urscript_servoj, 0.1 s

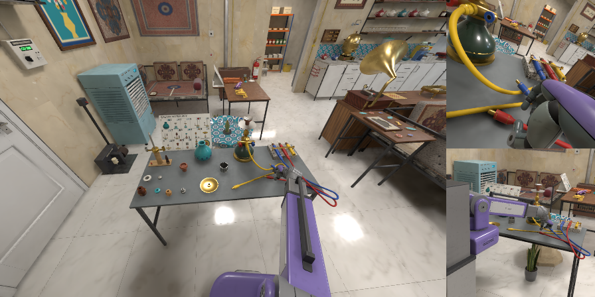R joints 19 76 87 23 -38 -11, 709 -144 53, 13 24 -96, 96 -28 6, 6, tips 18 30 104, 18 65 105, 6 36 87, -9 32 78, -19 32 70. Torso joints 629. Base. Camera 41 175 858, 76 4 -65, 5 -100 0
servoj([0.3248, 1.3340, 0.087, 0.4057, -0.6611, -0.1967])
rq_move(239)
set_thumb([0.018, 0.030, 0.104])
set_index([0.018, 0.065, 0.105])
set_middle([0.006, 0.036, 0.087])
set_ring([-0.009, 0.032, 0.078])
set_little([-0.019, 0.032, 0.070])
set_torso([0.629])
set_base([0.000, 0.000, 0.0000])

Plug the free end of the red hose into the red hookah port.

servoj([0.3721, 1.3092, 0.112, 0.5710, -0.7142, -0.4504])
rq_move(238)
set_thumb([0.018, 0.029, 0.104])
set_index([0.017, 0.066, 0.105])
set_middle([0.007, 0.036, 0.086])
set_little([-0.018, 0.033, 0.071])
